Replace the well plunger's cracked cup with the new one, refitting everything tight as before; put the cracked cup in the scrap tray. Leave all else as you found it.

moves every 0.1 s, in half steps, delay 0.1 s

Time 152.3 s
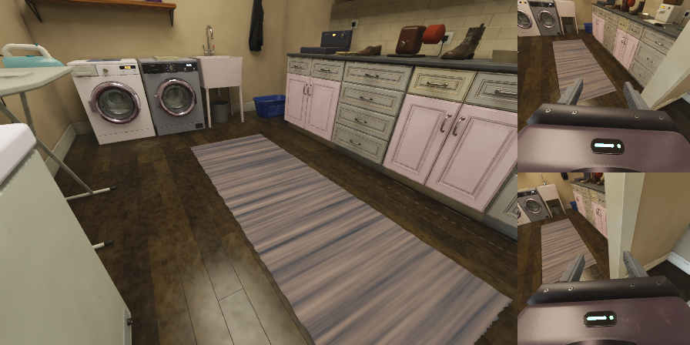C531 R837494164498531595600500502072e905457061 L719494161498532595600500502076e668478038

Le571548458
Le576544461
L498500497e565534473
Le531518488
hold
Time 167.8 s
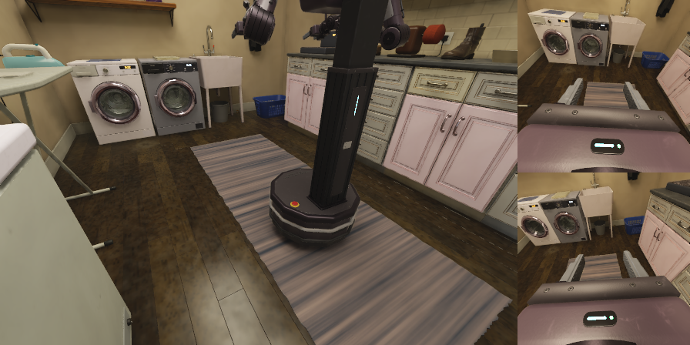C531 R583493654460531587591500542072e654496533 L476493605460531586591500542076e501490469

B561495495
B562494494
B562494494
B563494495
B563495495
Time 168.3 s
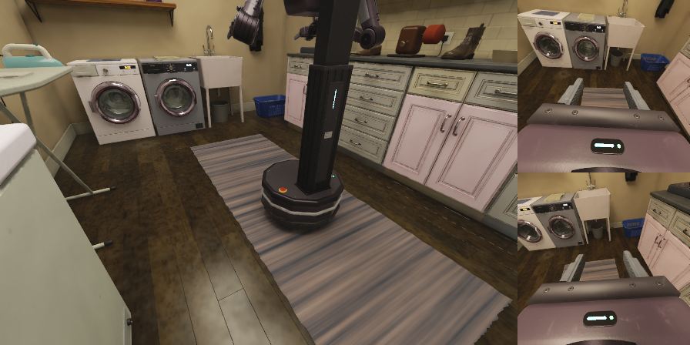C531 R574493687462531587592500540072e643496564 L467493640462531587592500540076e488490503

B564495494
B564494494
B564494494
B563494494
B562494495
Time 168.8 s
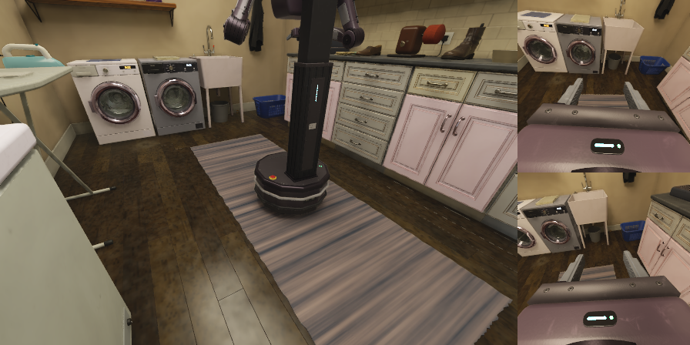C531 R566493721464531588593500538072e632496596 L457493676464531588592500538076e476490539

B562494495
B561495495
B561495494
B560495494
B559495495
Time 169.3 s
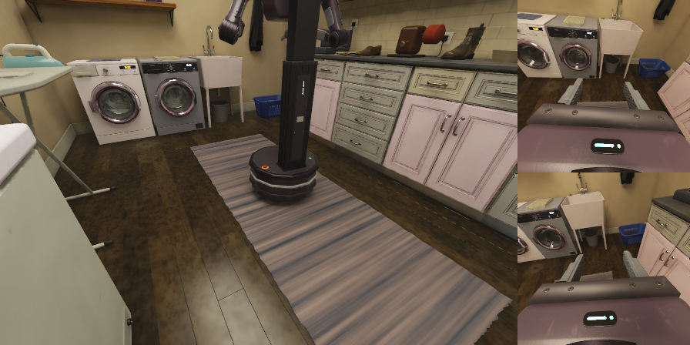C531 R559493754466531589593500536072e622496628 L449493712466531589593500536076e465490574

B557495495
B556495495
B555495495
B554495496
B552495496
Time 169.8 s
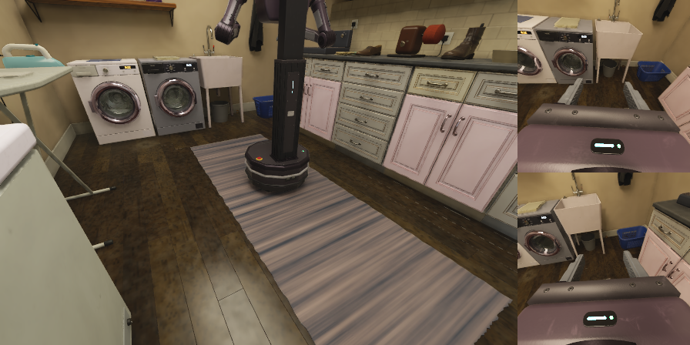C531 R553493785468531590594500534072e613496658 L442493745468531589594500534076e455490607

B550496495
B547496495
B545496496
B543496497
B542496496
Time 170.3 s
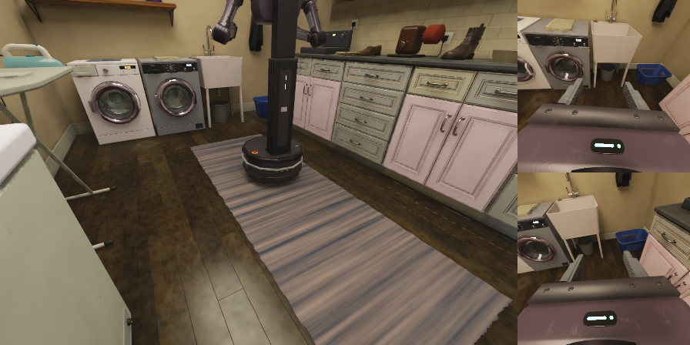C531 R548493814470531590595500532072e605496688 L436493775469531590595500532076e446490640

B539496496
B537497497
B534497497
B531497497
B528498498
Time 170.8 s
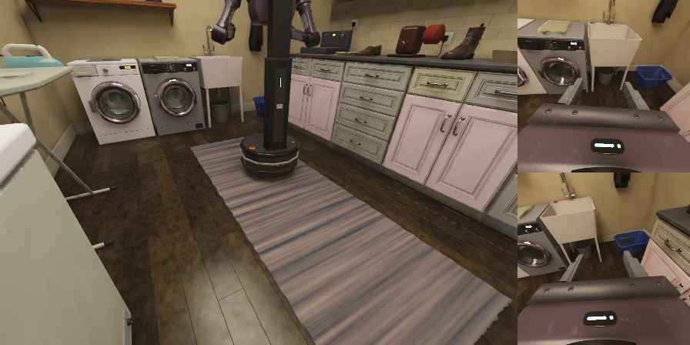C531 R545493834471531591595500531072e601496706 L433493797470531590595500531076e441490661

B526498498
B523498498
B520498498
B517499499
B515499499
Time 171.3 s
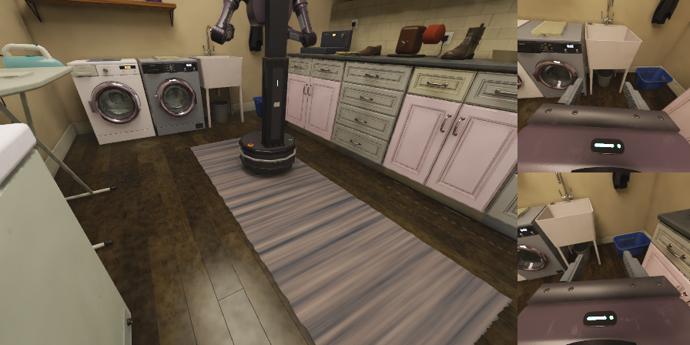C531 R543493846471531591595500530072e598496716 L431493810471531590595500531076e438490671

B512499499
B508499499
B505499499
hold
hold
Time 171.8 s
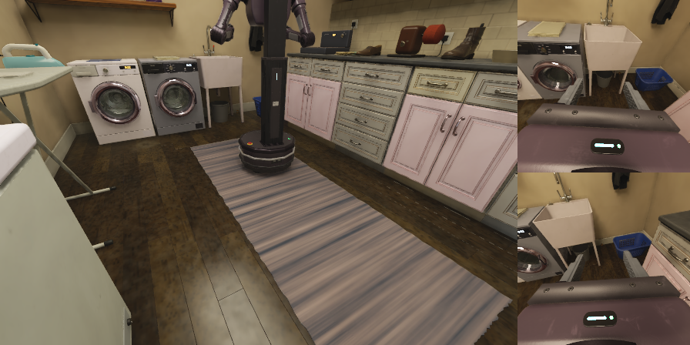C531 R542493851472531591595500530072e597496722 L430493816471531591595500530076e437490677

hold
hold
hold
hold
B501497504
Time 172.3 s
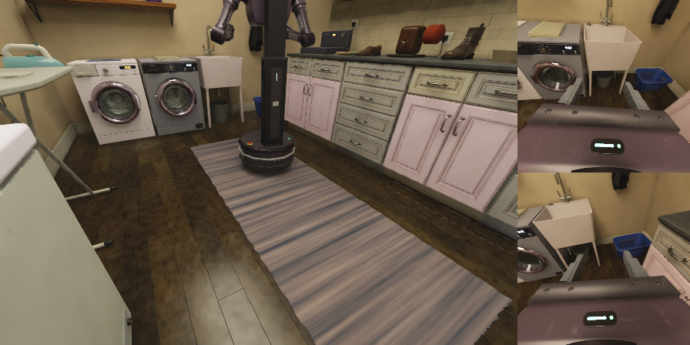C531 R542493851472531591595500530072e597496722 L430493816471531591595500530076e437490678

B504492511
B507485521
B510478530
B513471538
B516465546
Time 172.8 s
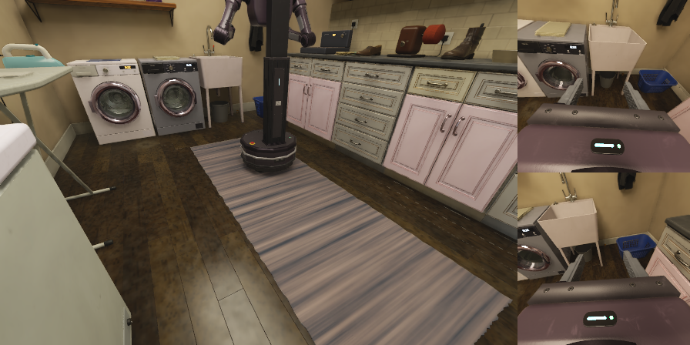C531 R538493856466531589594500535072e601496731 L428493814466531589593500536076e444491677

B518460554
B521456560
B524453565
B526449570
B527446575
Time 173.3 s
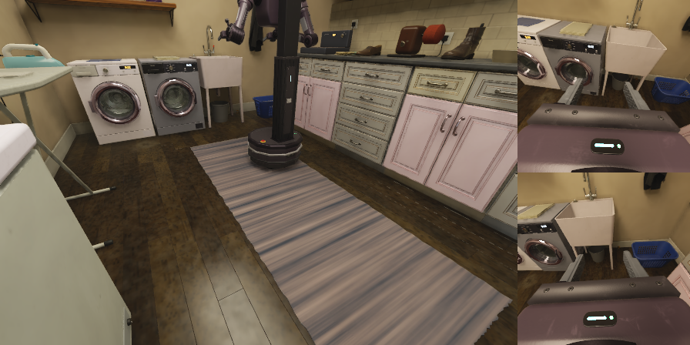C531 R523493876446531578582500557072e614496775 L426493809446531578582500557076e478490681

B527445577
B528444578
B528442578
B528443578
B528445577
